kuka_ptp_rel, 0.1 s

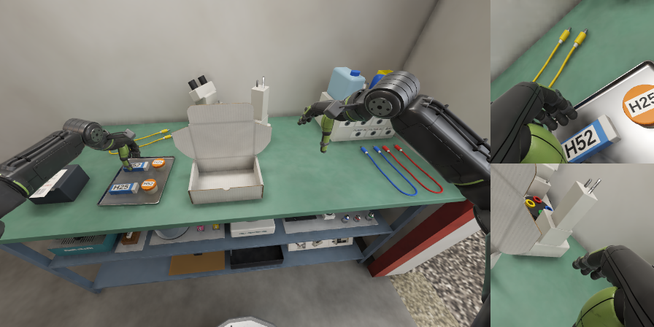R joints 67 58 -45 109 63 -74 28, 545 -253 210, 20 7 -98, 94 26 21, 96, tips 15 -12 123, 21 106 124, 4 106 125, -13 107 122, -28 104 102. L joints 78 44 -77 58 71 -54 15, 673 361 46, -1 0 -100, -100 1 1, 54, tips 15 -12 125, 21 -81 126, 4 -81 125, -12 -82 121, -27 -84 109. Torso joints 321. Base. Camera 107 -9 516, 73 -8 -68, -10 -99 0

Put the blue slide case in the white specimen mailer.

R: PTP_REL {A1 0.03, A2 -0.08, A3 -0.04, A4 -0.15, A5 0.02, A6 -0.03, A7 -0.08}
L: PTP_REL {A1 -0.81, A2 -0.32, A3 0.05, A4 -0.59, A5 -0.16, A6 0.86, A7 -0.17}
L: GRIP(54.0)
